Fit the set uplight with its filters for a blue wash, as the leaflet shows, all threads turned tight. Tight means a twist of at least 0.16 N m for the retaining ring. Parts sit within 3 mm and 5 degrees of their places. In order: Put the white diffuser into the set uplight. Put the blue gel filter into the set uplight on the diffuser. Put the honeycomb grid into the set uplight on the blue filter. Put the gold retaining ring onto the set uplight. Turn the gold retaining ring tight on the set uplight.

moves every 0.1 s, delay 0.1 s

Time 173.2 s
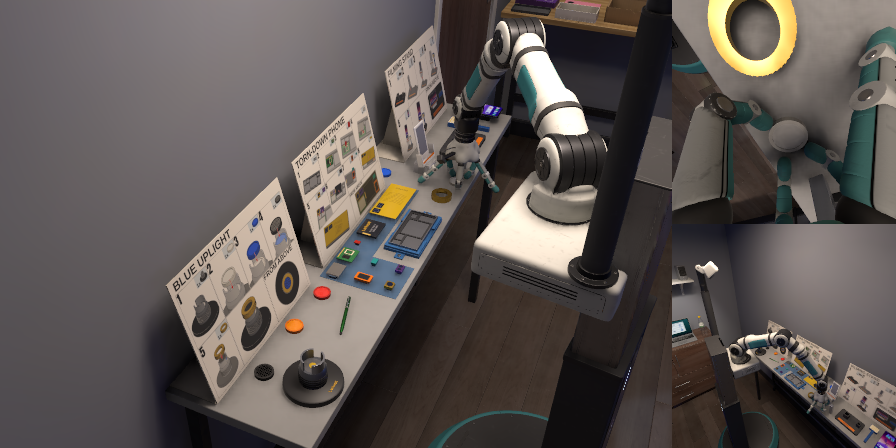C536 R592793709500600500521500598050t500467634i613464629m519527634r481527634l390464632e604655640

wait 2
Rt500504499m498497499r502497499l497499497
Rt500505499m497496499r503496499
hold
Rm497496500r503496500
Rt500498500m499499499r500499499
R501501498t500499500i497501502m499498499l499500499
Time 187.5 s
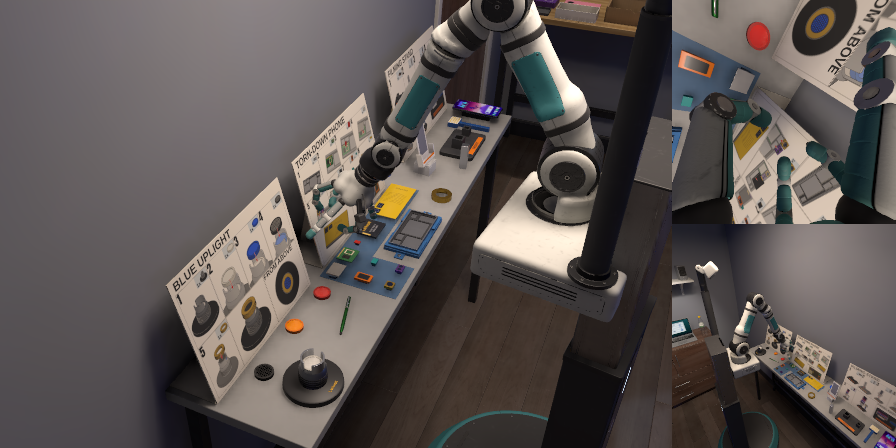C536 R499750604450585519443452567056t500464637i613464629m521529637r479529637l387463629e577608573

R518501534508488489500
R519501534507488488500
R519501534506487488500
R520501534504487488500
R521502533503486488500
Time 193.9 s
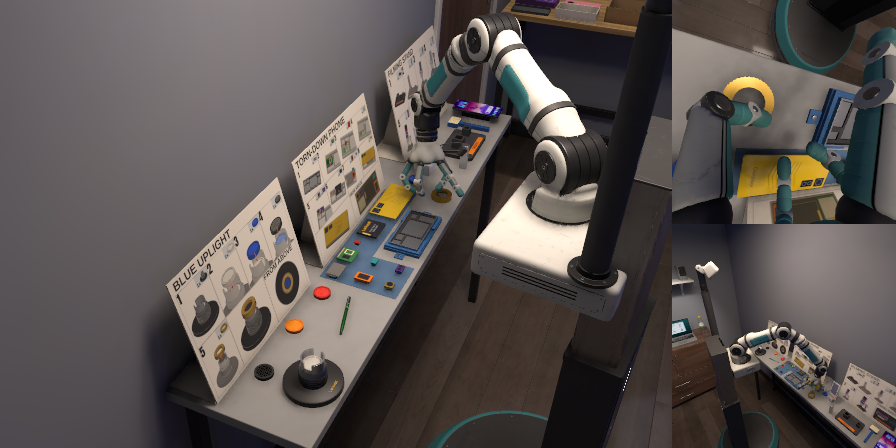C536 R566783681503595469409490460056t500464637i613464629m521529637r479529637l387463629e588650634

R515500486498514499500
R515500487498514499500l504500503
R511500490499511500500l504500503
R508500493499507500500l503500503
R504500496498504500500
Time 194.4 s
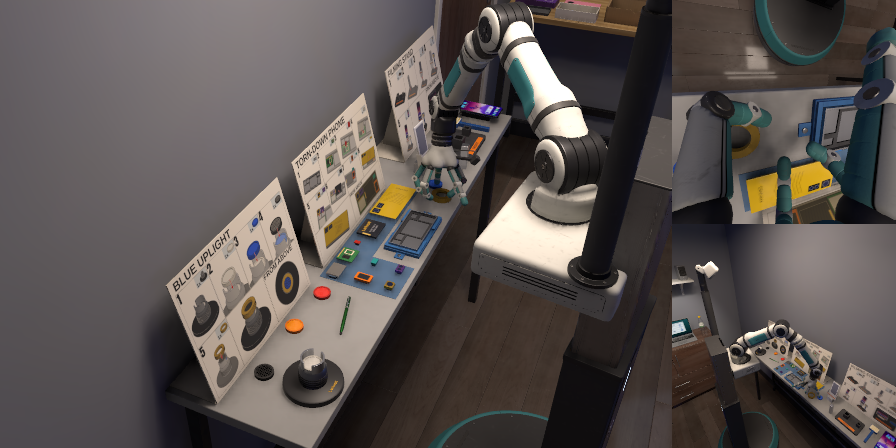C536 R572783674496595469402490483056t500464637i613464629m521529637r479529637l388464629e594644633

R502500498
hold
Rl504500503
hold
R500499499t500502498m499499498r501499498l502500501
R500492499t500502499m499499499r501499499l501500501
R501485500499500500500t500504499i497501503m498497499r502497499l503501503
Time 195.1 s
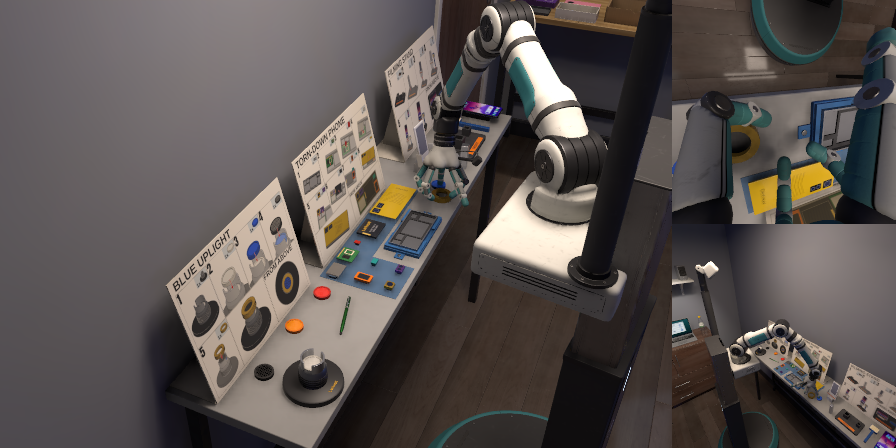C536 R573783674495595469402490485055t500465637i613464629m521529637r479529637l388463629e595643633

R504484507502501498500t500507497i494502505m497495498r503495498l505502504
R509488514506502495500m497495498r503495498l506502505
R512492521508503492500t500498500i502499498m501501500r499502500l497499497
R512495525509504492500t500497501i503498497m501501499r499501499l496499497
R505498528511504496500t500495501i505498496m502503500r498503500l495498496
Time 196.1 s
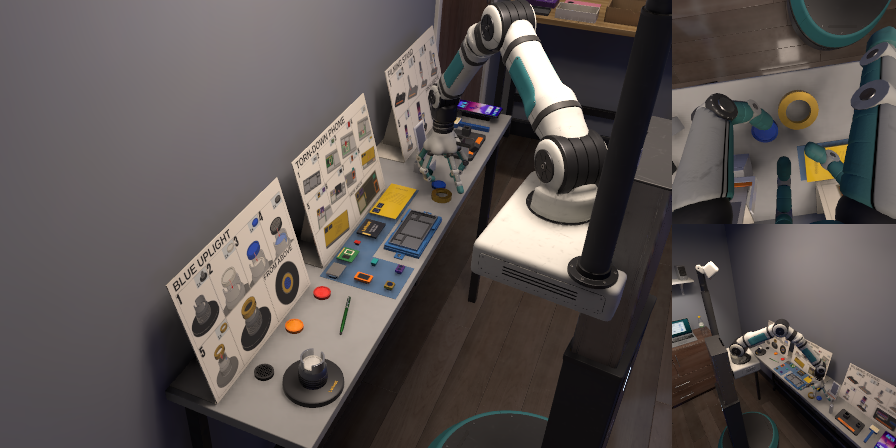C536 R575780697502600495400502496051t500466634i613463629m520527635r480527635l389464631e595644633

R498503506
hold
Rl498499498
hold
hold
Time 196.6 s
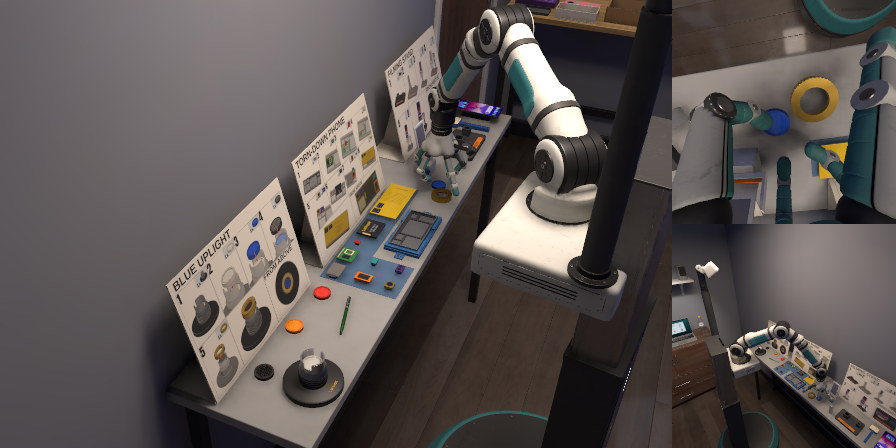C536 R574783701500600500400500497051t500466634i613463629m520527635r480527635l388463630e595646634

R502507499
R504515499
R504519499
R503519500501501500500
R502514500
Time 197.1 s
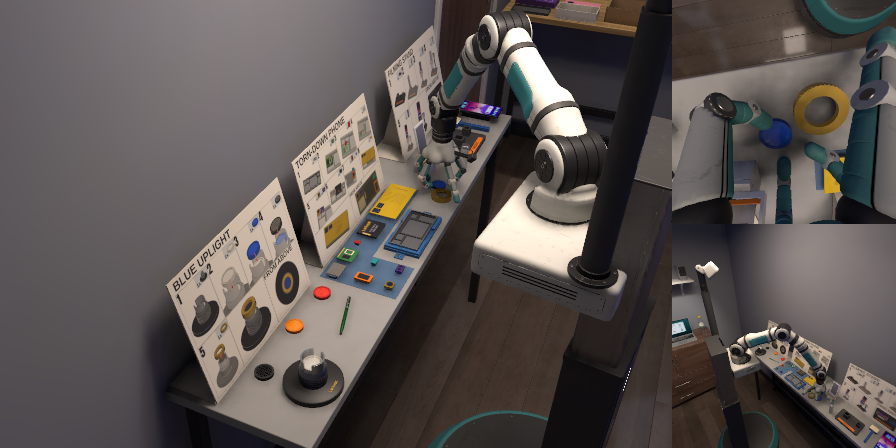C536 R575790701500600500400500497051t500466634i613463629m520527635r480527635l387463629e595650636

R501509499
hold
R501502498
hold
hold
Rt500500501
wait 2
Rt500503499m498497499r502497499
Rt500505499m497496499r503496499
R500502498
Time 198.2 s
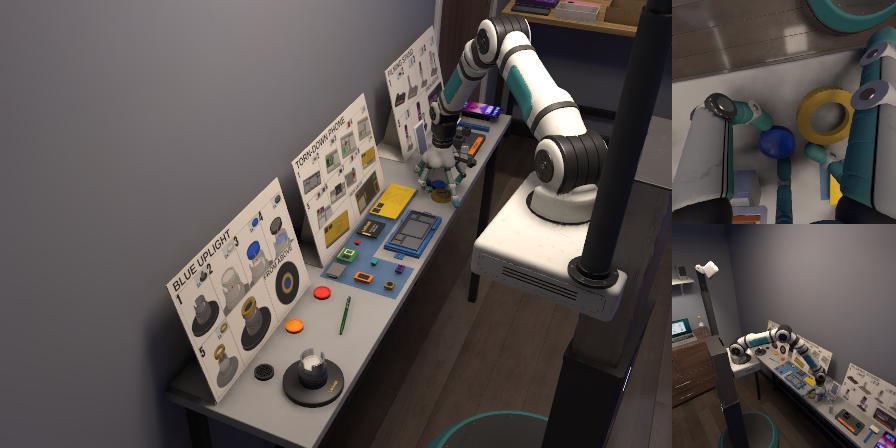C536 R576793701500600501400500498050t500467634i613463629m519527634r481527634l387463629e595653637

Rm498497499r502497499
Rt500497500m499499499r501499499
Rt500498500i498501502m499499499r501498499l502501502
Ri496501503l504502504
Rt500501500i496501504l505502504
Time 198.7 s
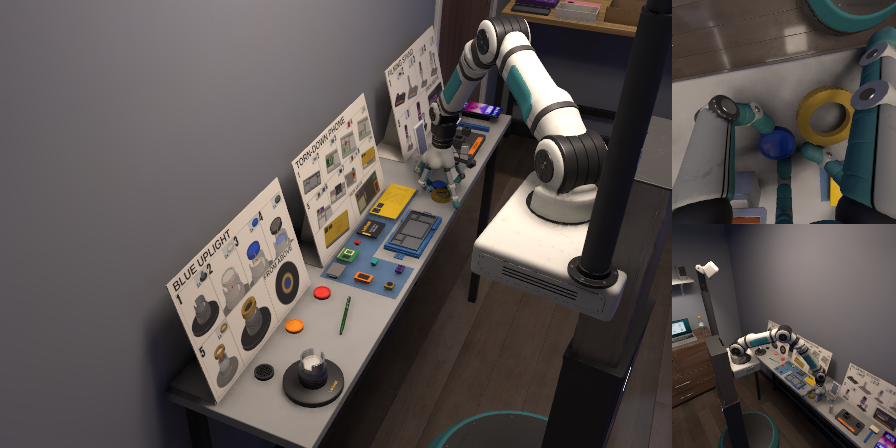C536 R576793701500600501400500498042t500470632i612463630m516523632r483524632l387463629e594653637

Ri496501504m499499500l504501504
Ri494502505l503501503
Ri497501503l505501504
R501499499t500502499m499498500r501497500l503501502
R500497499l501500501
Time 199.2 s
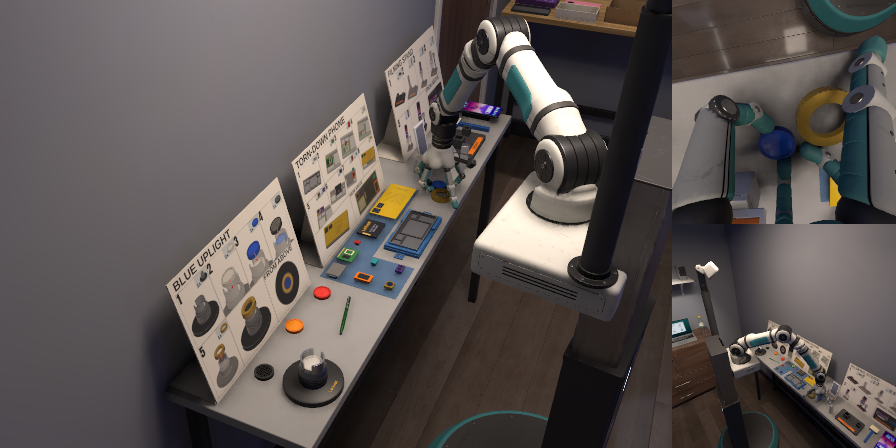C536 R576793701500600500400500498041t500470633i607465634m516522632r483523632l392465634e594653637

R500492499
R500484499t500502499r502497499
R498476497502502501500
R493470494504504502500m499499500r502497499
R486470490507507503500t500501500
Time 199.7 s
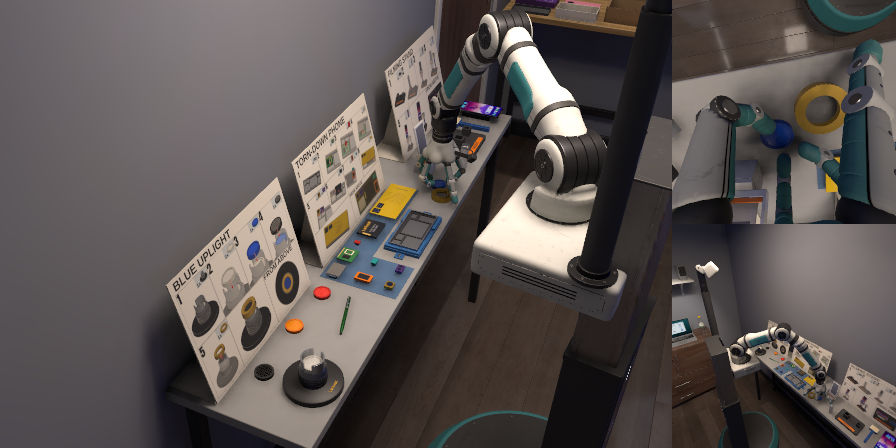C536 R575787701500600502400500499037t500472632i605466636m515520632r485521633l394465635e595648635

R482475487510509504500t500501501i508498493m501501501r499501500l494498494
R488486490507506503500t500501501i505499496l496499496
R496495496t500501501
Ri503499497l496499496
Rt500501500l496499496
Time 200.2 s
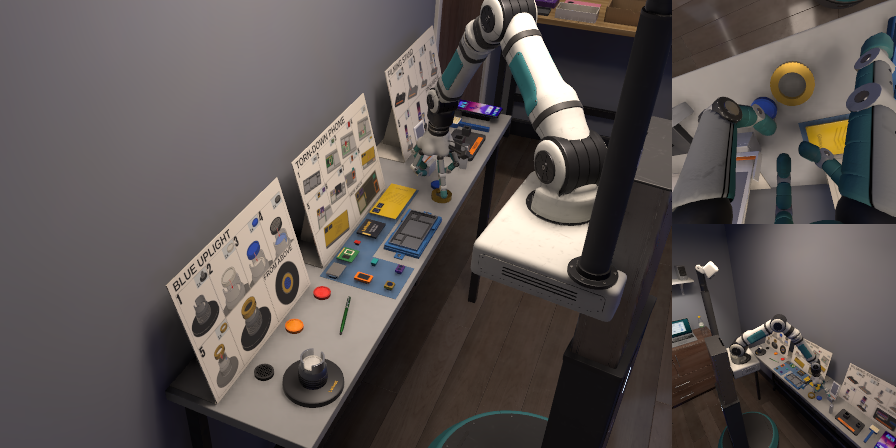C536 R569777697496599513401495509037t500473632i610465632m515521633r485521632l393465634e593636627

Ri503499497
R501497499t500498500m502502500r499502500
R504493502497500499500t500494500m504505500r497505500
R508491504494499498500t500493502m504506502r496506502
R511495503493499498500i503499497
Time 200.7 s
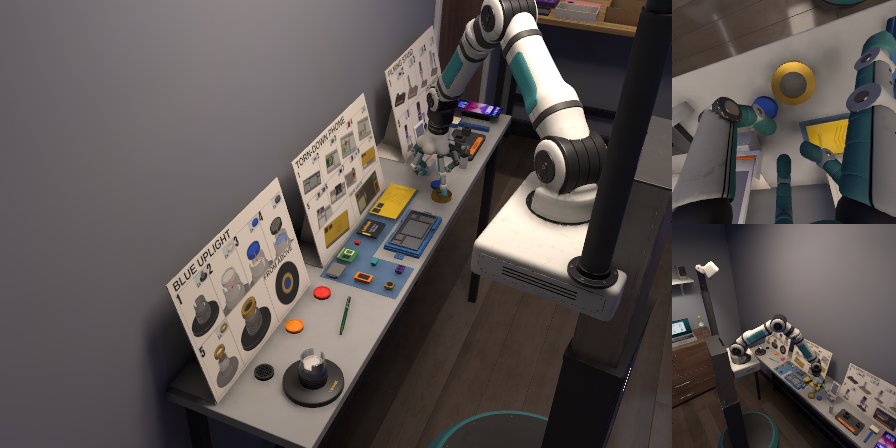C536 R569776698496599511401495509041t500472633i611464631m517522633r483523632l393466635e594636628

R512503501493499498500
R511513502495498498500
R508519503497497499500
R504516504498498499500
R502510504
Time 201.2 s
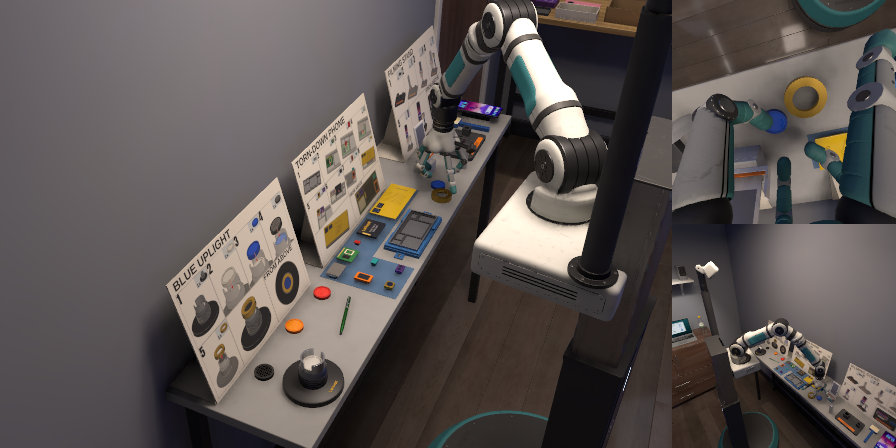C536 R575780699500600500400500506051t500467635i612464630m520527635r480527634l393466635e595642632

R501504501501499500500
hold
hold
hold
hold
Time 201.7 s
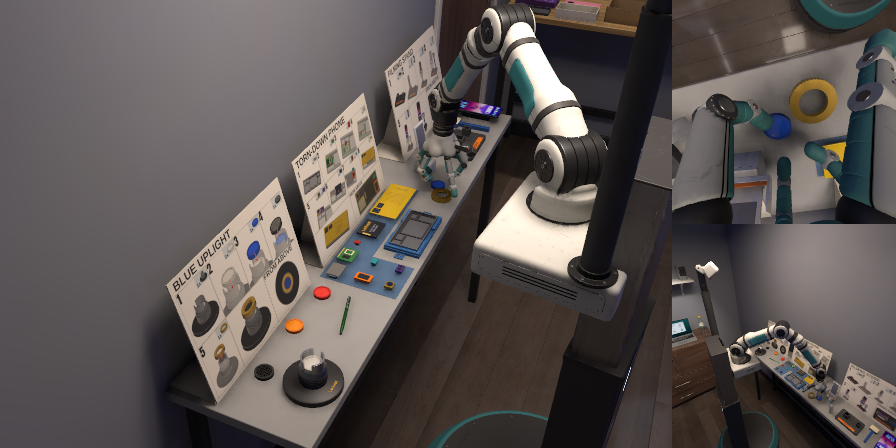C536 R575783700500600500400500504051t500467635i612464630m520527635r480527634l393466635e595645634

R500507500
R500515501
R499519501
R500518500
R500514500500500500500
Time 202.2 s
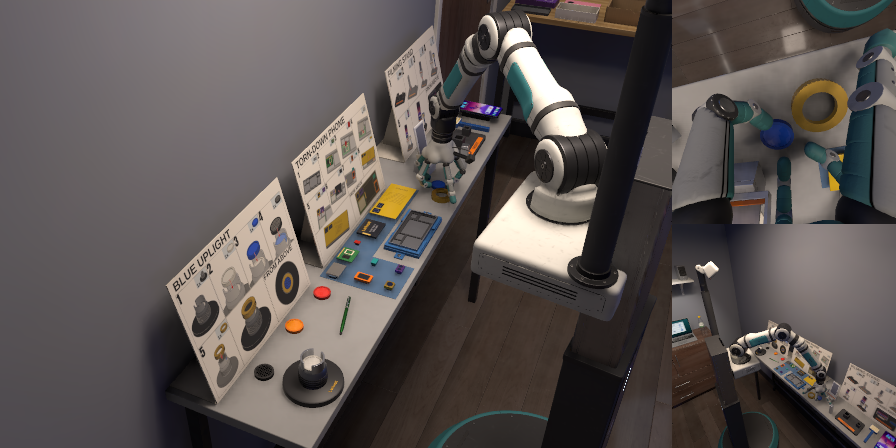C536 R575790701500600500400500504051t500467635i612464630m520527635r480527634l393466635e595650636

R500509499
hold
R501502498t500500499
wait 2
Rt500500501l495498496
Rm501501501l495498495
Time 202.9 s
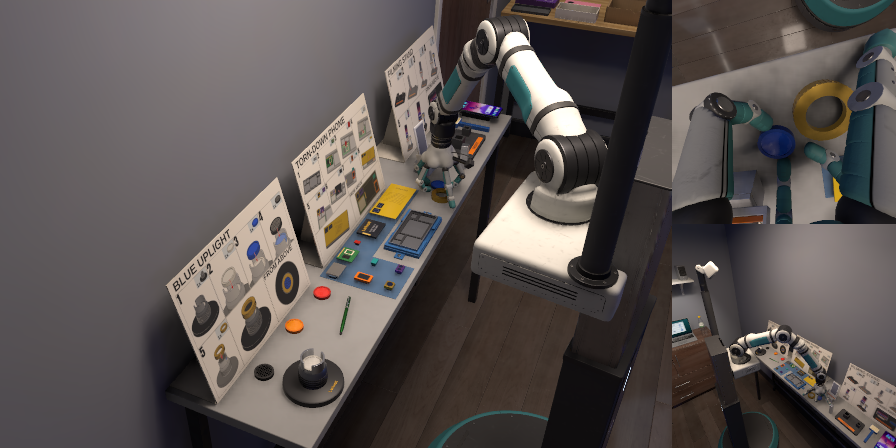C536 R575793701500600500400500504050t500467633i612464630m519526634r480527634l393466634e594653637

Rm501502501
Rr500500501l497499497
Rt500501499i501499499m499499499r501498499
Rt500505499m497496499r503495499
hold
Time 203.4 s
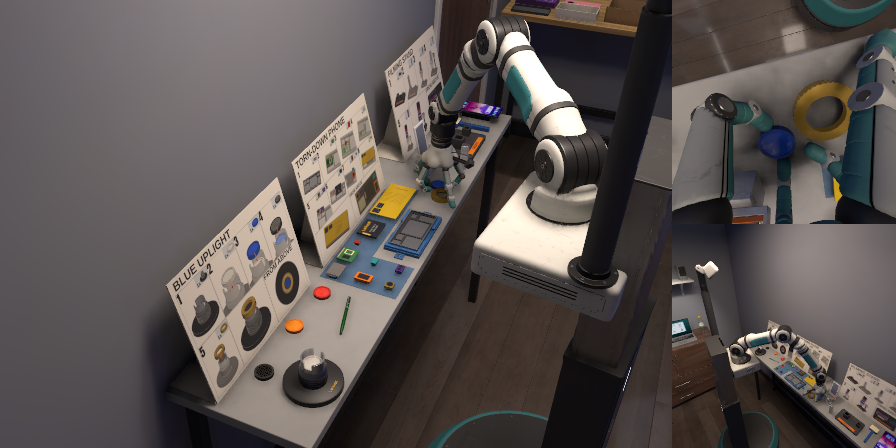C536 R575793701500600500400500504050t500467634i612464630m519527634r480527634l388464629e594653637

hold
Rt500497501m500500499r501499500
Rt500498500i498501502m500499499r501498499l503501503
Ri496501503l506502505
Rt500501499i496502504m499499500l506502505
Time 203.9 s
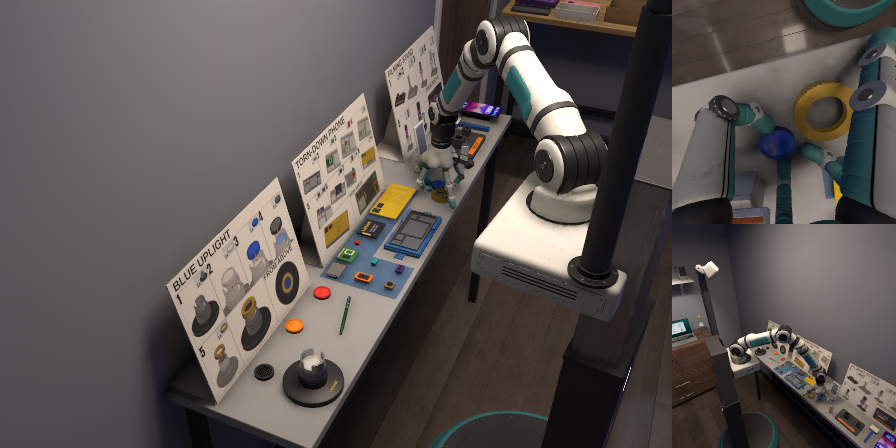C536 R575793701500600500400500504043t500470633i612463630m517523632r483524633l388464629e594653637

Ri496501503l505502504
Ri495502504l506502504
Ri496501503
R500499499i495502504
R500498499i495502504l503501503
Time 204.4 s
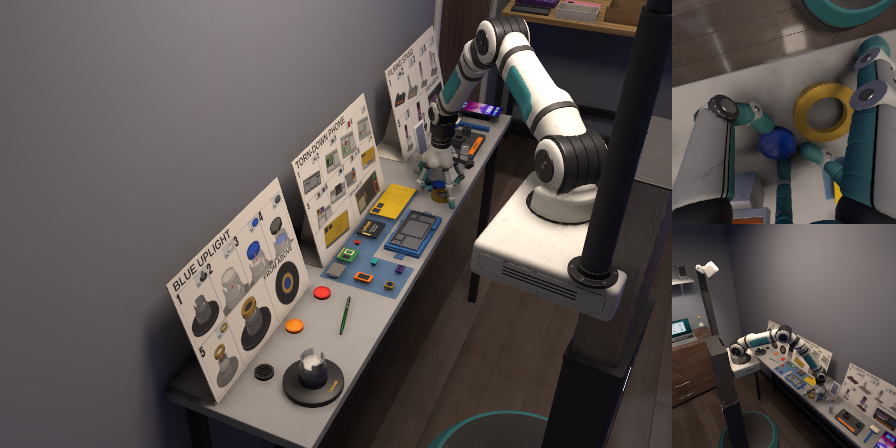C536 R575793701500600500400500504042t500470632i608465634m516522632r483523632l394466634e594653637

R500494498
R500486498l503501503
R499478498500501501500i497501502l503501502
R495472495503504502500
R489470491507506503500
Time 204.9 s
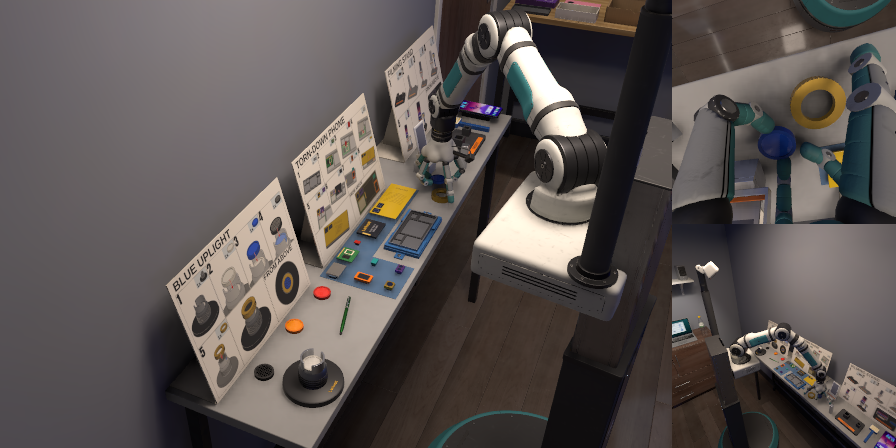C536 R574786701499600501400499506042t500470632i602467638m516522632r483523632l398467638e595649635

R482472487510508504500
R477476485511510506500
R474479483512510508500
R473481481512510509500
R472482478512510510500
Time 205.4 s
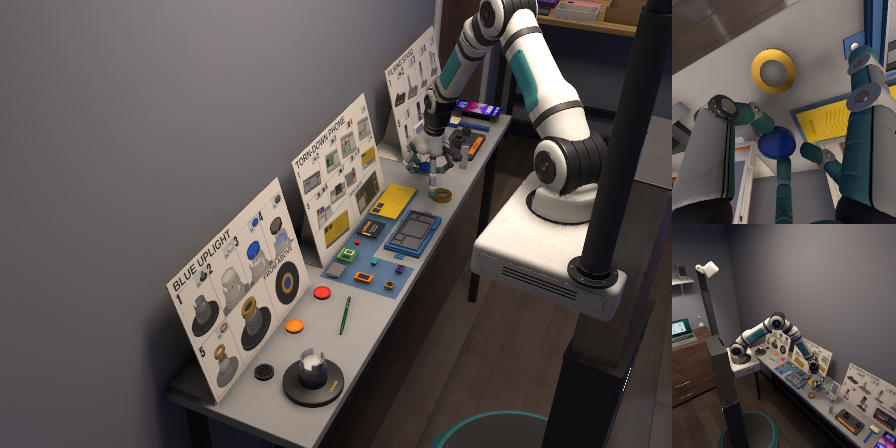C536 R562773694490597522403486521042t500470632i601467638m516522632r483523632l398467638e592632624

R473484478511509511500
R479488483507506509500
R487492489504504506500
R491494492504503505500r500498500
R491494492504503505500
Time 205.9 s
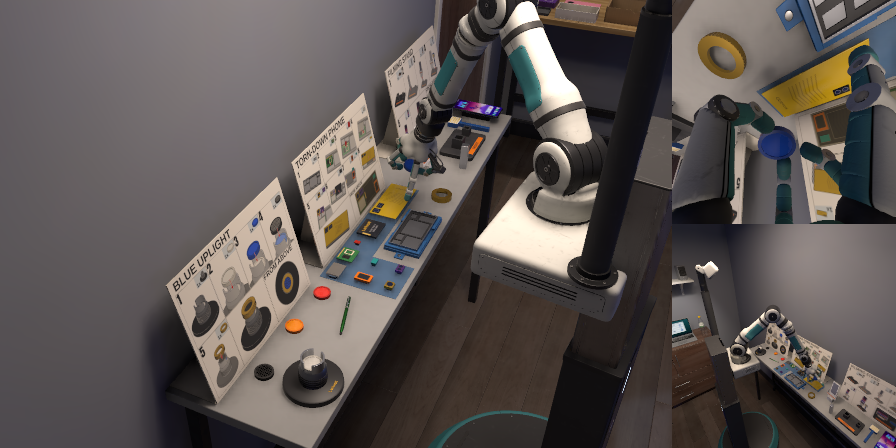C536 R551766686480590538410467530042t500470632i601467638m516522632r483523632l398467638e589624615

R489494490503502505500
R489494489503502506500
R484491484504504510500r501498499
R476487475505506514500
R472485469505507516500
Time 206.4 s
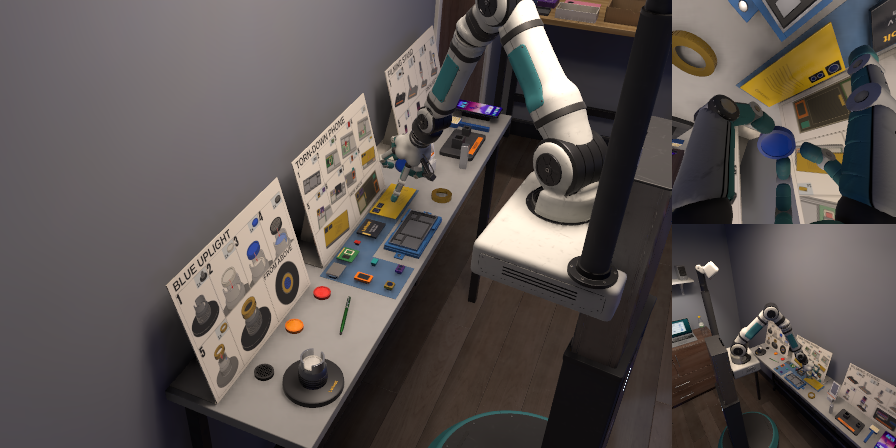C536 R543762680471584546418453533042t500470632i601467638m516522632r482523633l398467638e587621610

R472485467504506517500
R473487464502505518500
R473487462500505519500
R473489460496505518500
R473490457493505517500
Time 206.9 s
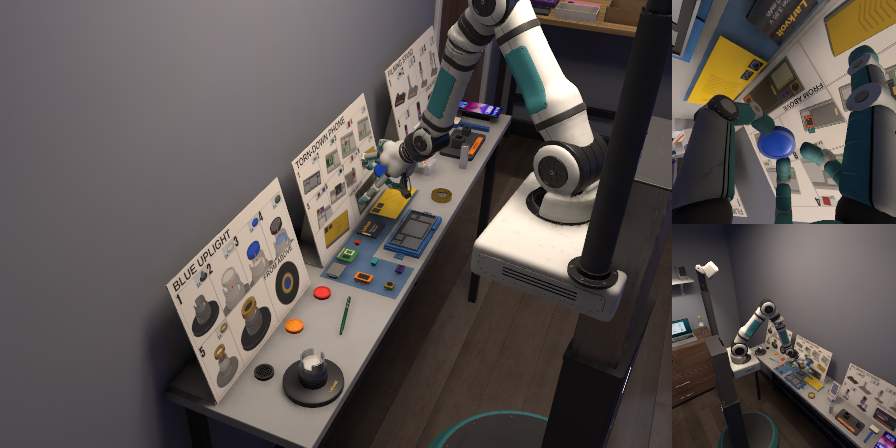C536 R526754660451569554443428540042t500470632i601467638m516522632r482523633l398467638e582616600

R473491455490504515500
R474492454487504513500
R475493454486504512500
R476495453485503512500
R477497452484503511500
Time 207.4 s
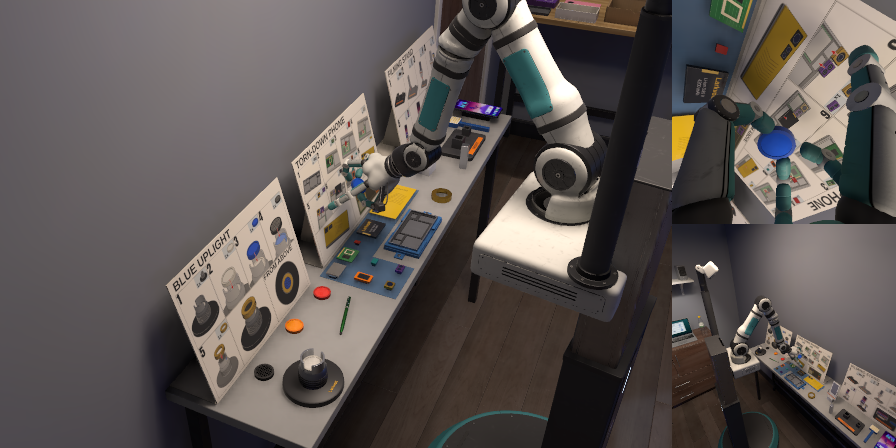C536 R511750635439565544467427560042t500470632i601467638m516522632r482523633l398467638e577613589

R477497452484503509500
R478498451483503508500
R480500451483503507500
R482501452482504504500
R483502452481504501500
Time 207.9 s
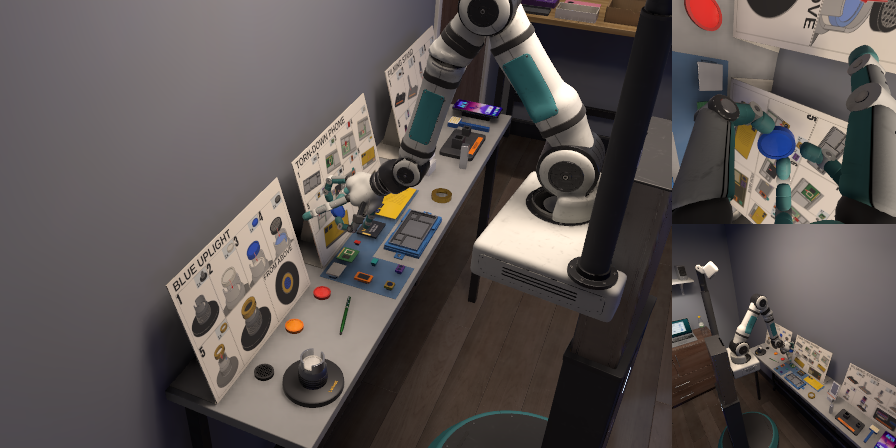C536 R498750607431566529482446582042t500470632i601467638m516522632r482523633l398467638e572612578

R485503453482504498500
R486504454483504495500
R488504455483504492500
R490505455484505490500
R492506455486505488500
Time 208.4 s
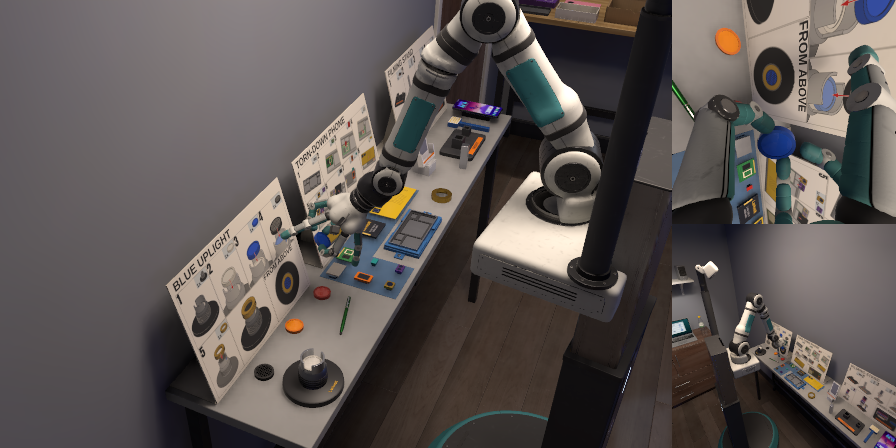C536 R489753581439579511488477597042t500470632i601467638m516522632r482523633l398467638e571611567

R493506456488505487500
R495505458490506488500
R497505460491506488500
R498506459493506487500
R498506454494506485500
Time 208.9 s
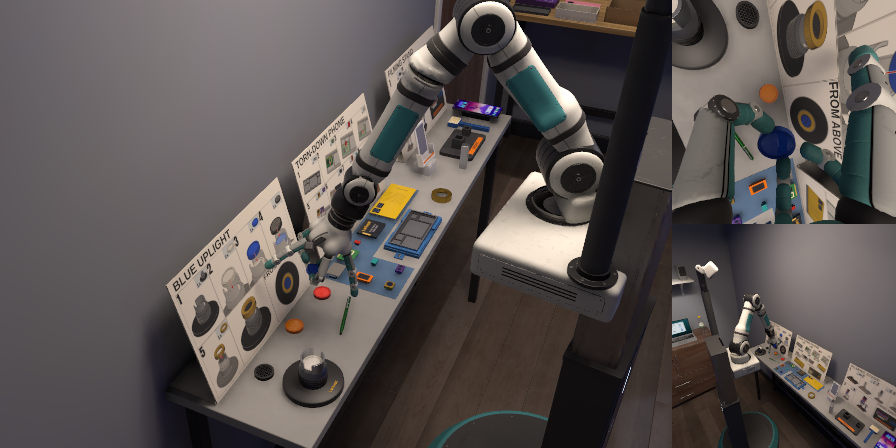C536 R486757557460592500497499600042t500470632i601467638m516522632r482523633l398467638e567613559

R499508450495508484500
R500509448496508484500
R502510448498507484500
R502511448500506485500
R502512451501504489500
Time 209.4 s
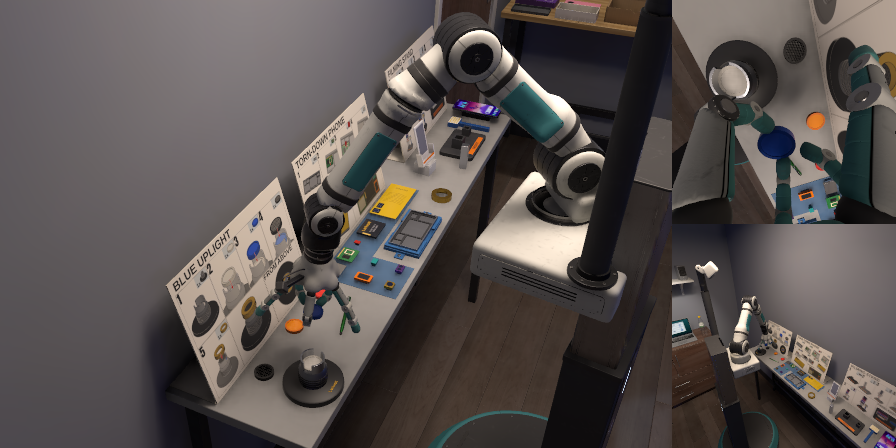C536 R487763529489599498512503599042t500470632i601467638m516522632r482523633l398467638e559621546

R501512459501501493500
R500510468500499496500
R499507478500498498500
R500504488r501498498
R501501495
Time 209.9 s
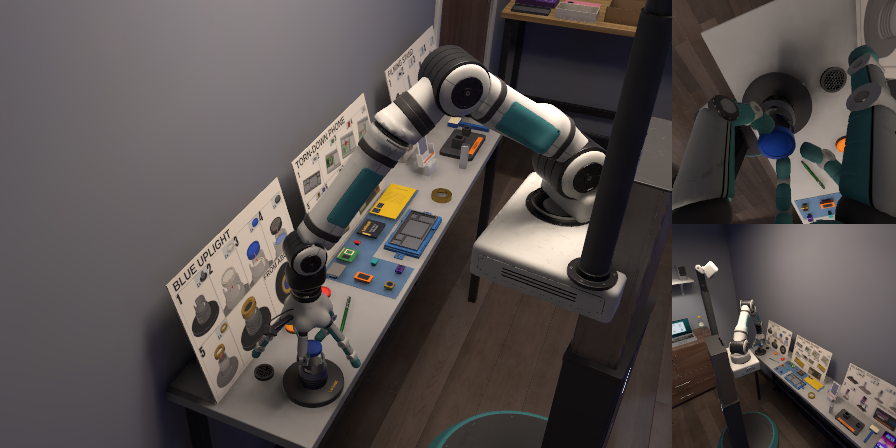C536 R486769511500600501512499599042t500470632i601467638m516522632r483523633l398467638e552631535

hold
hold
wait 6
R502499501
hold
hold
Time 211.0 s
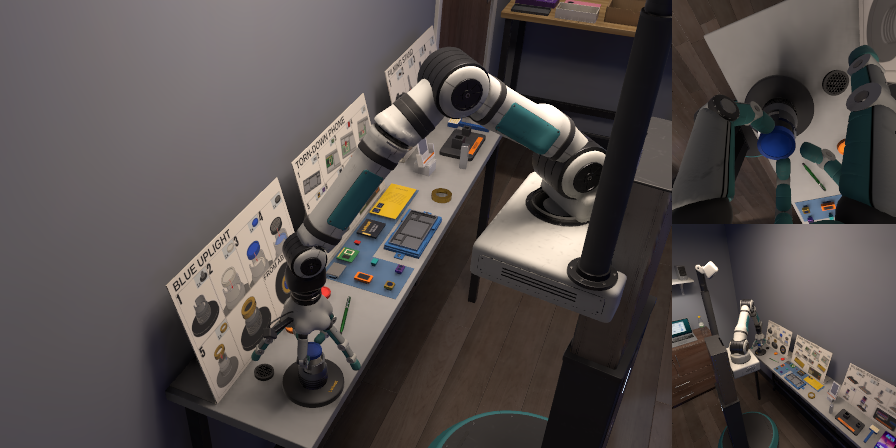C536 R486769510500600500512500599042t500470632i601467638m516522632r483523632l398467638e552631534

hold
R502504501
R503508502
R502509501
R501507500
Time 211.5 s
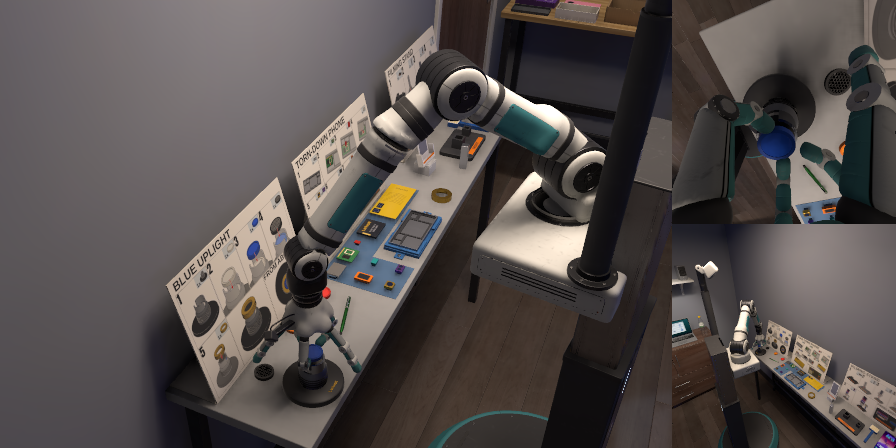C536 R487772511500600500512500599042t500470632i601467638m516522632r483523632l398467638e551632534

R502507500
R502508501
R501508500
R501506500
hold
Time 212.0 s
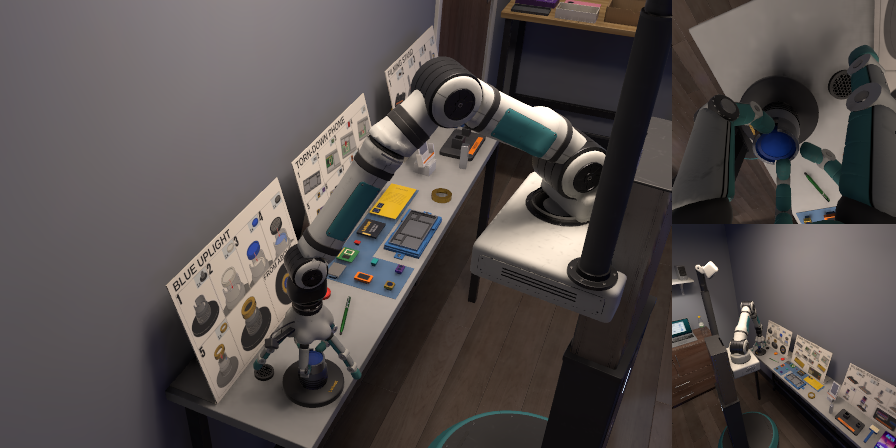C536 R487776510500600500512500599042t500470632i601467638m516522632r483523632l398467638e549635533

R502500501
hold
hold
hold
Rr500499500
Rt500500501r500499500
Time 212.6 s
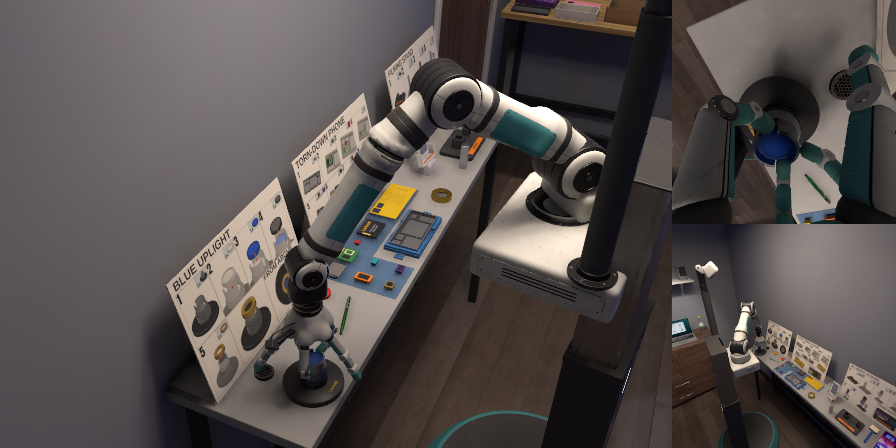C536 R487777510500600500512500599042t500470632i601467638m516522632r483523632l398467638e549636533

Rm500501500r500501500
Rt500499501m501501500r499501500
Rt500499501m501502500
Rt500498502m502502500r499501500
Rr499501500
Rt500499501i501500499r499502501l499500499
Rt500500499i506498495m502502502r499502502l494498496
Rt500500499i509497493m502502502r499502502l492497494
Rl492497494
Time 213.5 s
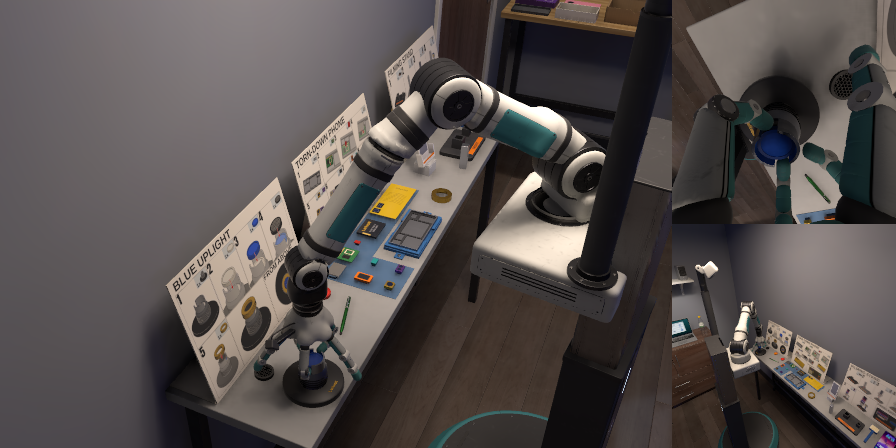C536 R487777511500600500512500599048t500467635i603467637m518525632r481525633l397467637e549636533

Rt500499500i506498495l495498496
Rr500501500
Ri503499498
Rl498499498
R501494500t500498503m502503503r498502503
R501486500
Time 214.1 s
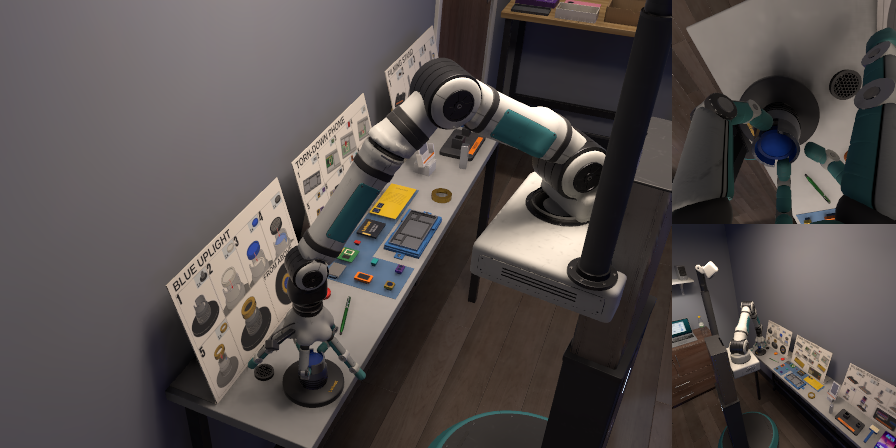C536 R487777511500600500512500599051t500467634i613464629m520526634r481527634l389464631e549636533

R502479500m501502503l499500499
R501474500r500501501
R500476500500498500500
R497483499500494500500l498500498
R494489497500490500500
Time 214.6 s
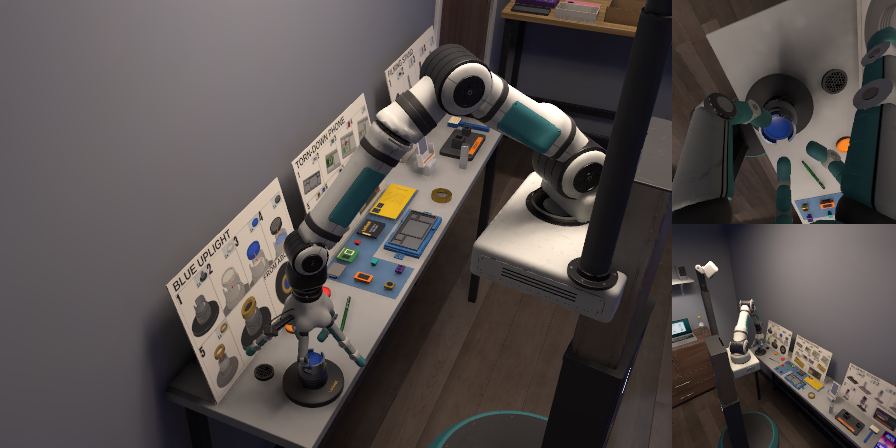C536 R486767510499600500511500599056t500465637i613464629m521529637r479529637l389464631e553630535

R490492495500486501500t500499500
R488493495500484501500l497499497
R488494495500483501500
R488495495499482501500
R488496495499482501500l498499498
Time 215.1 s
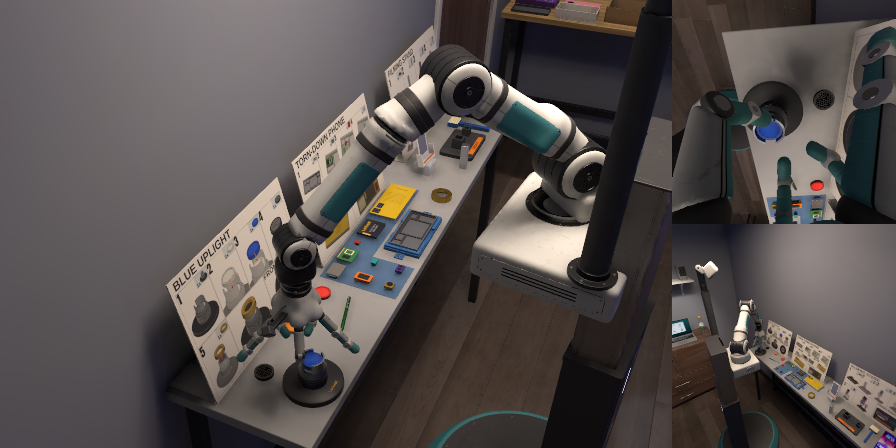C536 R480763508498600500484500599056t500464637i613464629m521529637r479529637l388464631e553631534

R489496495500482501500
R489496494500482502500
R489497494500482502500
R489498495500482501500
R489498495501482501500
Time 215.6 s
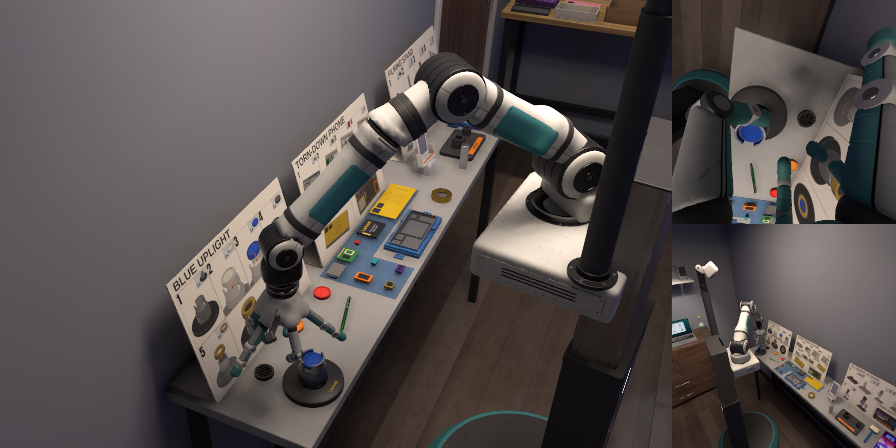C536 R473761505497600499451500587056t500464637i613464629m521529637r479529637l387463629e550634533

R489498495501483501500
R490499495500483501500
R490499495500482501500
R490500494500482501500l501500500
R490502494501482501500
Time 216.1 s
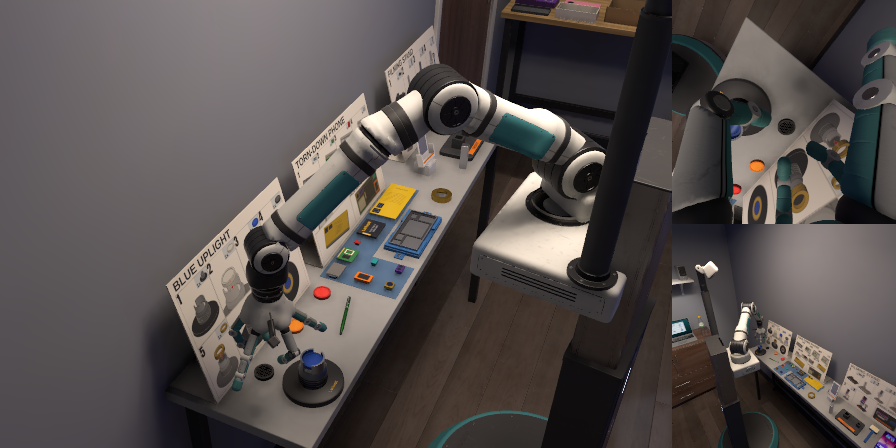C536 R467761502496600498425498566056t500464637i613464629m521529637r479529637l387463629e547639532

R491503493500482501500
R492504492500482501500l496499497
R493504490499482501500l496499496
R495506488498483501500
R496508486496483501500l499500499
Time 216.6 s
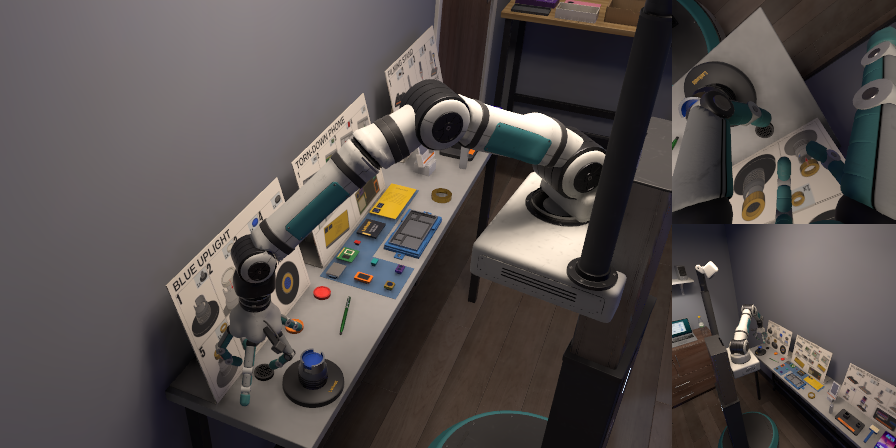C536 R461763497496600497407497536056t500464637i613464629m521529637r479529637l388464630e544645530

R497509483495483500500
R498510482495483500500
R499510481494483501500
R498511482493483501500
R496512483493484502500
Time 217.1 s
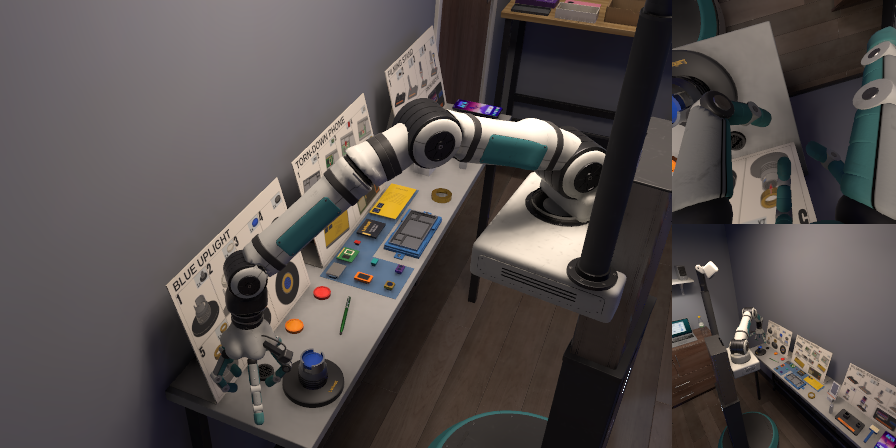C536 R459769487498599487400498504056t500464637i613464629m521529637r479529637l387464629e541653528

R493513487494486503500
R491513491495488503500
R492512495496491502500
R495509497497496502500
R498504499499499501500
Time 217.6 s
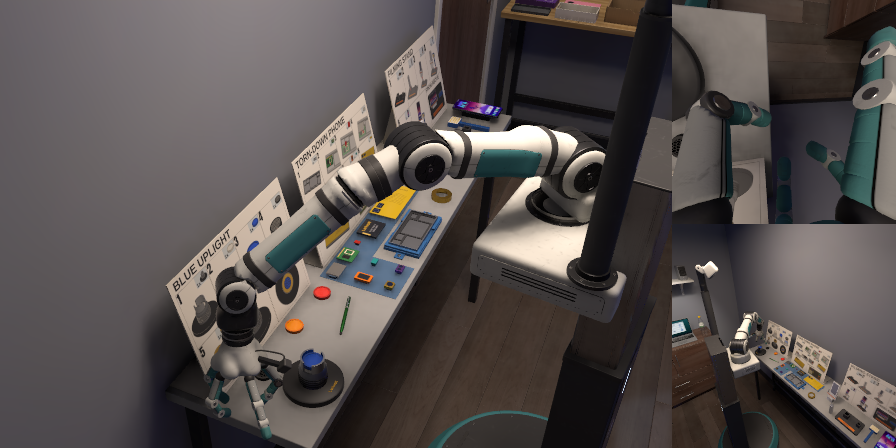C536 R454777480499597477402494479056t500464637i613464629m521529637r479529637l387464629e538664527

R500500500
hold
hold
hold
hold
R506502505
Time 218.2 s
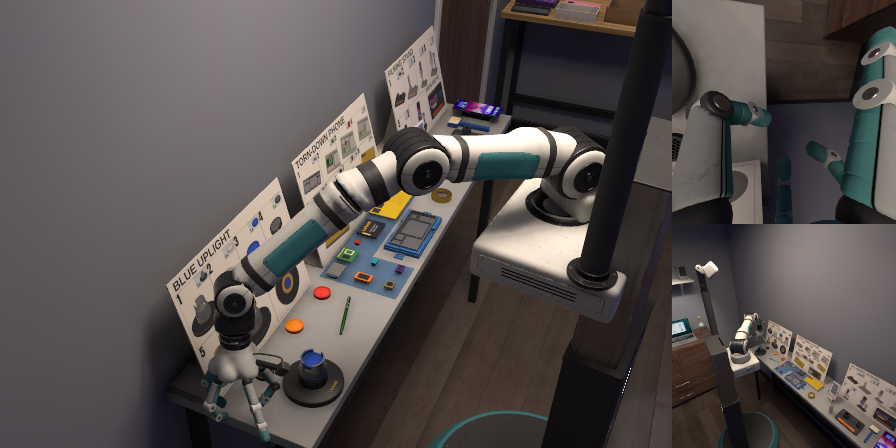C536 R453778480498597476403493478056t500464637i613464629m521529637r479529637l387464629e537666527

R511506510
R514507513
R515507513
R510508508
R504507503
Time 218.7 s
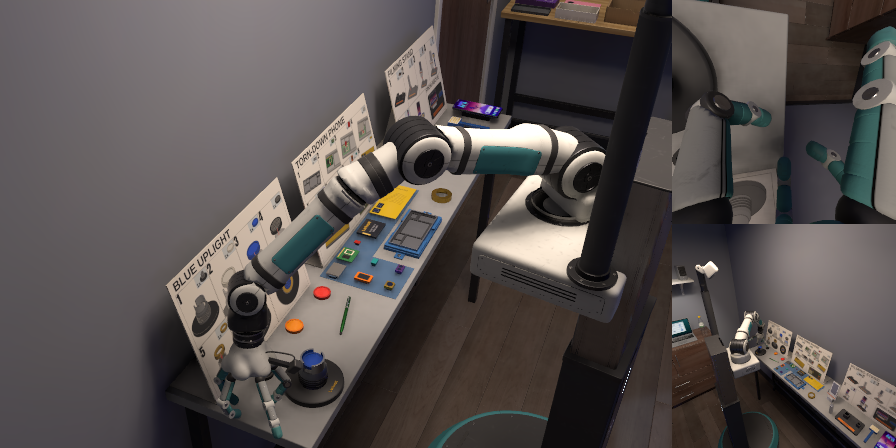C536 R459782485498597476403493478056t500464637i613464629m521529637r479529637l387464629e538661529

R502507501
R501506499
R501503493
R502501487
R501500482
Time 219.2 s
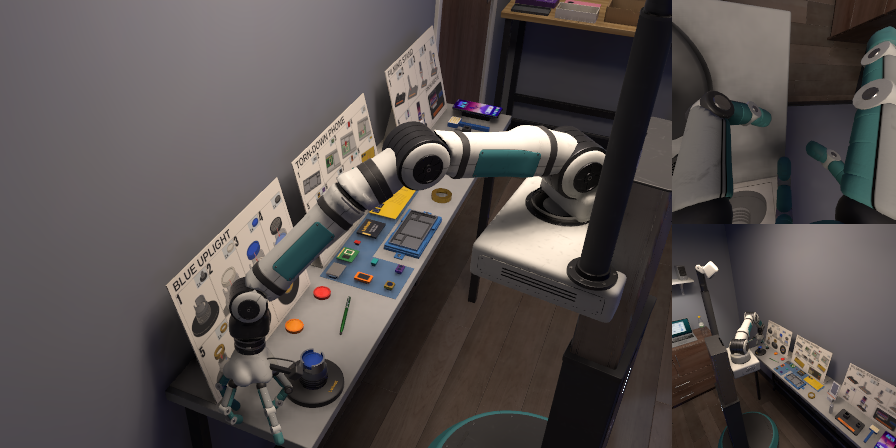C536 R459786483498597477403493478056t500464637i613464629m521529637r479529637l385463627e538664528

R501499480l503501503
R501499480
R501499481l504501504
R501499481
R501499481l504501504
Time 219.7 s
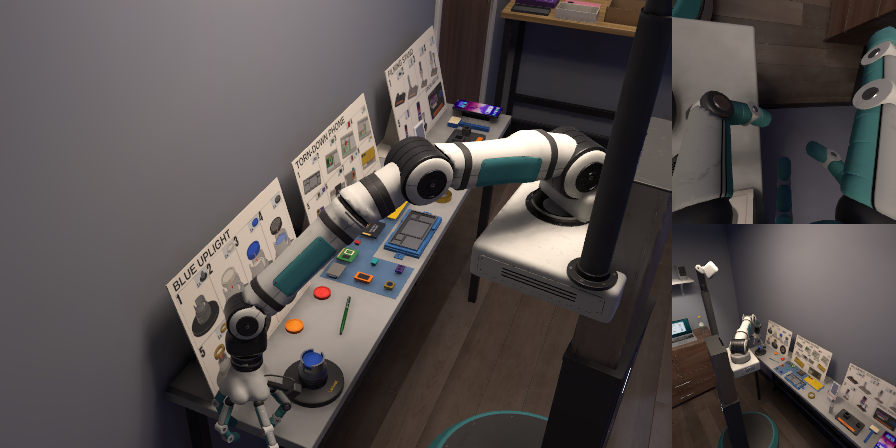C536 R459786473498597477403493478056t500464637i613464629m521529637r479529637l386463628e538668523

R501500481
R501499480l504501504
R501500482
R500499485l504501504
R501500492l504501504
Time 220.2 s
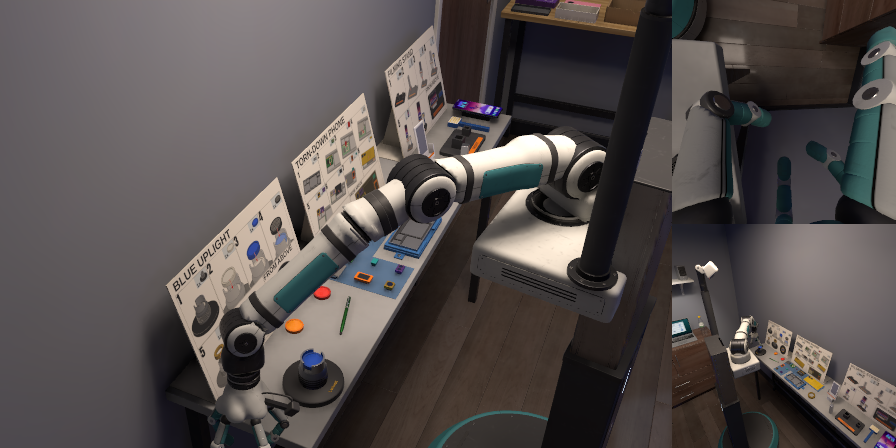C536 R458786462498597477403493478056t500464637i613464629m521529637r479529637l387463629e540675518

hold
hold
R502492500t500502498m499499498r501498498l502501501
R501485501t500502499m499499499r501499499l501500501
R499483507501501501500t500505499i497501503m498497499r502497499l501500500
